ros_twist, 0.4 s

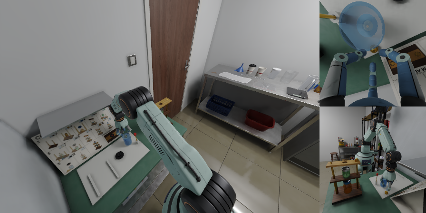R 610 20 78, 0 0 -100, 79 61 0, 36, tips 0 -26 147, 22 13 147, -22 13 147. Base. Camera 33 154 781, 58 -51 -64, -66 -75 0

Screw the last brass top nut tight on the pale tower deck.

twist: {linear: {x: 0.002, y: 0.003, z: -0.029}, angular: {x: 0.00, y: -0.02, z: 0.01}}
gripper: {position: 0.036}
thumb: {thumb_x: 0.000, thumb_y: 0.000, thumb_z: 0.000}
index: {index_x: 0.000, index_y: 0.000, index_z: 0.000}
middle: {middle_x: 0.000, middle_y: 0.000, middle_z: 0.000}
cmd_vel: {linear: {x: 0.000, y: 0.000}, angular: {z: 0.000}}
